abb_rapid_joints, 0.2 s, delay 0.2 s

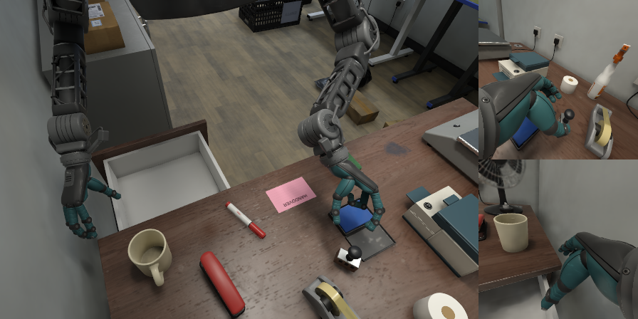R joints -54 8 20 123 23 -23 32, 274 -383 771, 36 27 -89, 78 -61 12, 96, tips 15 -12 123, 21 106 124, 4 106 125, -13 107 122. L joints 26 34 -61 101 -18 -67 142, 578 129 850, 61 -43 -67, -58 -82 0, 57, tips 15 -11 124, 24 -83 125, 7 -83 125, -10 -40 66. Torso joints 395. Camera 703 -236 1405, -55 30 -78, 44 90 3
T_ROB_R: MoveAbsJ [-54.1,7.8,19.5,123.5,22.7,-22.6,32.2], vmax, fine, tool0;
T_ROB_R: g_MoveTo 96.0;
T_ROB_R: Set_thumb [14.9,-12.0,123.1];
T_ROB_R: Set_index [21.1,105.7,124.2];
T_ROB_R: Set_middle [3.9,106.3,125.3];
T_ROB_R: Set_ring [-12.5,106.7,121.6];
T_ROB_L: MoveAbsJ [25.8,34.3,-61.0,101.4,-18.0,-66.7,142.1], vmax, fine, tool0;
T_ROB_L: g_MoveTo 57.4;
T_ROB_L: Set_thumb [15.2,-10.6,124.4];
T_ROB_L: Set_index [23.8,-83.0,125.4];
T_ROB_L: Set_middle [6.6,-83.0,125.1];
T_ROB_L: Set_ring [-10.1,-40.2,66.1];
Set_torso [395.1];

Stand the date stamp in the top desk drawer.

T_ROB_R: MoveAbsJ [-54.1,7.8,19.5,123.4,22.7,-22.6,32.2], vmax, fine, tool0;
T_ROB_L: MoveAbsJ [26.7,31.4,-61.1,95.8,-18.9,-63.9,142.6], vmax, fine, tool0;
T_ROB_L: g_MoveTo 46.4;
T_ROB_L: Set_thumb [15.2,-14.9,124.4];
T_ROB_L: Set_index [23.8,-78.0,125.4];
T_ROB_L: Set_middle [6.6,-78.0,125.1];
T_ROB_L: Set_ring [-9.1,-40.2,66.1];
